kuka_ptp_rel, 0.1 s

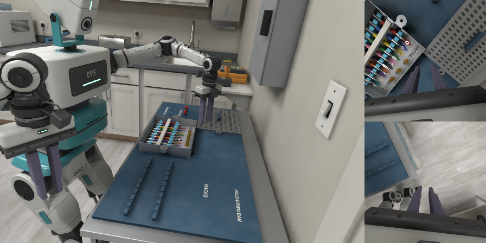R joints 137 85 -114 119 -75 108 56, 330 -400 159, 0 0 -100, -36 -93 0, 22. L joints 112 45 -116 83 107 -83 2, 528 298 84, 0 -1 -100, 52 86 -1, 34. Torso joints 309. Base. Camera 711 -708 533, -25 87 -42, 95 31 7

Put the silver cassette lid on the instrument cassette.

L: PTP_REL {A1 -0.89, A2 1.01, A3 0.77, A4 -3.15, A5 -0.73, A6 -1.08, A7 -9.70}
